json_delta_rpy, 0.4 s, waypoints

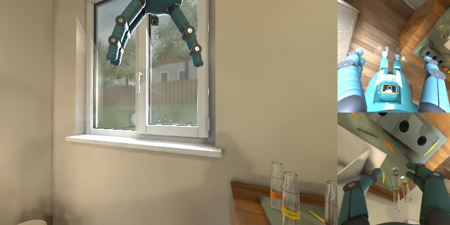R 371 -455 205, 0 -1 -100, -12 99 -1, 55, tips 0 -37 145, 12 35 147, -12 35 147. L 440 -20 428, 1 0 -100, 0 -100 0, 126, tips 0 75 145, 12 -74 147, -12 -74 147. Base. Head -7 -1. Camera 198 -10 325, 99 -13 1, -13 -99 0

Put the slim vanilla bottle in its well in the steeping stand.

{"right": {"position": {"x": -0.6, "y": -1.0, "z": -0.1}, "rotation": {"roll": 0.1, "pitch": -0.1, "yaw": 0.0}, "grip": 0.43, "thumb": {"thumb_x": 0.0, "thumb_y": 0.2, "thumb_z": -0.6}, "index": {"index_x": 0.0, "index_y": 0.8, "index_z": -0.2}, "middle": {"middle_x": 0.0, "middle_y": 0.8, "middle_z": -0.2}}, "left": {"position": {"x": -0.6, "y": -1.1, "z": 0.2}, "rotation": {"roll": 0.1, "pitch": 0.0, "yaw": 0.0}}, "base": {"forward": 15.6, "left": 26.0, "turn_left": 1.5}}
